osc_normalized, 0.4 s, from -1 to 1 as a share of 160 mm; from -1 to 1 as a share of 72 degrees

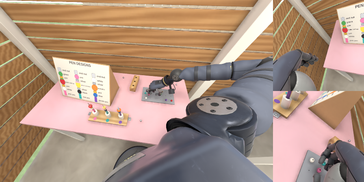R 367 -365 84, -2 -2 -100, 75 66 -3, 12, tips 18 28 106, 18 66 108, 6 43 74, -10 40 66, -21 39 59. L 445 354 442, 0 0 -100, -100 0 0, 96, tips 15 12 123, 21 -106 124, 4 -106 125, -13 -107 122, -28 -104 102. Base. Head -34 52. Camera 112 -42 625, 51 -35 -79, -56 -83 0

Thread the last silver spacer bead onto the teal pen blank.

[-0.082, -0.563, -0.139, 0.005, -0.008, -0.183, 0.75, 0.000, 0.000, 0.000, 0.000, 0.000, 0.000, 0.000, 0.000, 0.000, 0.000, 0.000, 0.000, 0.000, 0.000, 0.000, 0.000, 0.000, 0.000, 0.000, 0.000, 0.000, -1.00, 0.000, 0.000, 0.000, 0.000, 0.000, 0.000, 0.000, 0.000, 0.000, 0.000, 0.000, 0.000, 0.000, 0.000, 0.000, 0.000, 0.000, 0.000, 0.000, 0.000]
